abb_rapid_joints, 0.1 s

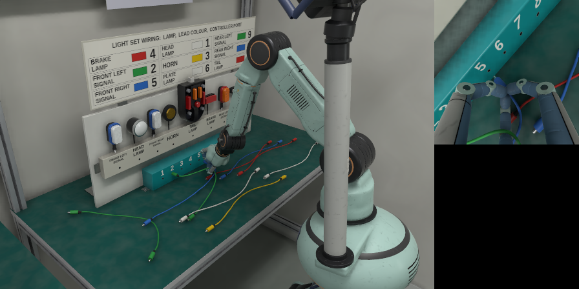R joints 2 34 124 -150 30 -39, 526 -83 37, 62 -28 -73, -78 -18 -60, 2, tips 0 -8 129, 9 3 133, -9 3 133. Torso joints 254. Base. Camera -292 937 774, 54 -71 -44, -79 -62 2
MoveAbsJ [1.9,33.6,123.7,-150.1,30.5,-38.6], vmax, fine, tool0;
g_MoveTo 1.8;
Set_thumb [0.0,-8.1,129.5];
Set_index [8.6,2.5,133.5];
Set_middle [-9.2,2.7,133.3];
Set_torso [254.1];
Set_base [0.0,0.0,0.0];

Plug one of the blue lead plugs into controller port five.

MoveAbsJ [2.0,34.3,122.6,-150.5,30.3,-38.4], vmax, fine, tool0;
g_MoveTo 0.0;
Set_thumb [0.0,-5.9,128.3];
Set_index [-2.6,-1.6,125.4];
Set_middle [2.2,-1.2,125.2];
